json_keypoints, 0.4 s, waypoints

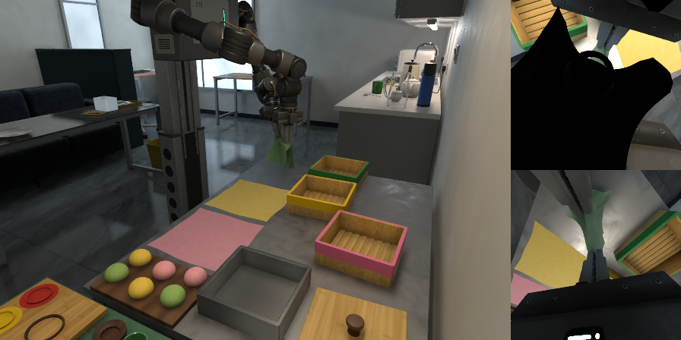R 502 16 169, 0 0 -100, 48 88 0, 3. L 431 56 173, 42 -23 -88, -48 -88 0, 2. Base. Camera 1158 -1051 548, -56 73 -38, 80 61 -1
{"right": {"points": [501.6, 15.8, 289.4, 496.5, 6.1, 169.3, 507.6, 26.2, 169.4]}, "left": {"points": [380.2, 83.9, 278.1, 425.8, 46.2, 173.1, 436.3, 65.5, 173.0]}, "base": [0.0, 0.0, 0.000]}

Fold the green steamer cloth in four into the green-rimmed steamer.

{"right": {"points": [515.0, 3.4, 296.5, 506.9, -6.0, 176.5, 523.5, 11.7, 176.5]}, "left": {"points": [414.3, 98.6, 284.9, 448.1, 50.4, 179.7, 464.5, 67.8, 179.7]}}
